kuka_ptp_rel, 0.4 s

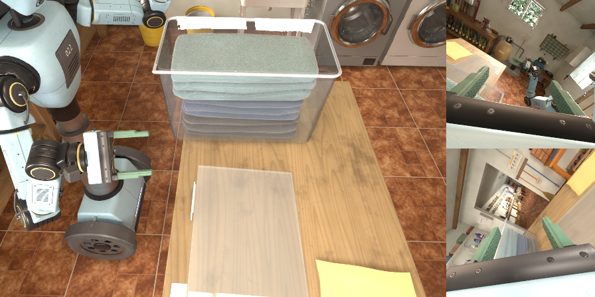R joints 10 35 39 133 -120 68 45, 432 -424 1177, 99 16 -5, 7 -67 -74, 76. L joints 69 25 -17 107 -74 71 9, 409 59 1338, 7 -100 -7, -94 -9 34, 110. Torso joints 270. Camera 610 -854 1732, -1 63 -78, 100 2 1

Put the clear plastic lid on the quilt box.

R: PTP_REL {A1 -5.63, A2 -15.78, A3 -2.45, A4 -2.59, A5 -12.64, A6 -7.88, A7 2.67}
R: GRIP(73.4)
